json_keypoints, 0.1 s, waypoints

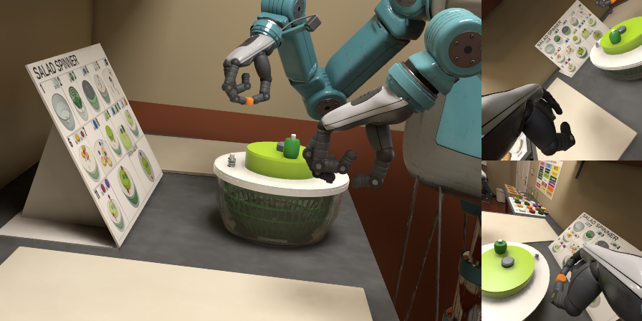R 390 -331 197, 5 28 -96, 99 -16 0, 5, tips 18 32 106, 18 60 108, 7 44 63. L 571 47 175, 0 0 -100, -57 82 0, 10, tips 18 -29 107, 18 -65 108, 7 -44 74. Base. Camera 1218 541 402, -67 -70 -25, -74 66 11
{"right": {"points": [384.1, -365.0, 311.6, 377.5, -329.2, 196.6, 401.8, -333.0, 196.7], "thumb": [18.3, 32.5, 106.1], "index": [18.3, 60.0, 108.1], "middle": [6.7, 44.2, 63.1]}, "left": {"points": [571.1, 46.7, 295.4, 562.9, 59.0, 175.3, 580.0, 34.4, 175.4], "thumb": [17.8, -29.4, 106.6], "index": [17.5, -65.0, 107.8], "middle": [6.6, -43.6, 73.8]}, "base": [0.0, 0.0, 0.000]}

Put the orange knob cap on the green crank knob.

{"right": {"points": [411.5, -267.7, 319.1, 403.1, -232.4, 204.3, 423.1, -232.9, 204.4], "thumb": [18.2, 36.6, 103.8], "index": [19.4, 53.8, 105.3], "middle": [6.7, 44.2, 63.0]}, "left": {"points": [570.4, 48.1, 295.9, 563.0, 59.4, 175.7, 580.3, 34.4, 176.1], "thumb": [17.8, -29.5, 106.6], "index": [17.6, -64.9, 107.7], "middle": [6.6, -43.7, 74.0]}}
